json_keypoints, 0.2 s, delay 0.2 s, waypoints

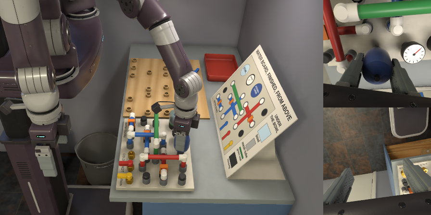R 94 -381 247, 0 0 -100, 0 100 0, 94. L 420 -166 86, 0 0 -100, 25 97 0, 50. Base. Camera 322 -905 828, 3 77 -63, 100 -1 4
{"right": {"points": [94.3, -381.4, 366.8, 94.1, -438.3, 246.8, 94.1, -324.3, 246.9]}, "left": {"points": [420.2, -166.7, 205.7, 429.3, -132.4, 85.8, 411.5, -200.4, 85.6]}, "base": [0.0, 0.0, 0.000]}

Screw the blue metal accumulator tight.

{"right": {"points": [94.5, -380.9, 367.2, 94.3, -437.8, 247.2, 94.3, -323.8, 247.2]}, "left": {"points": [420.2, -167.0, 205.7, 448.6, -155.2, 85.8, 392.1, -177.6, 85.6]}, "base": [0.1, -0.2, 0.000]}
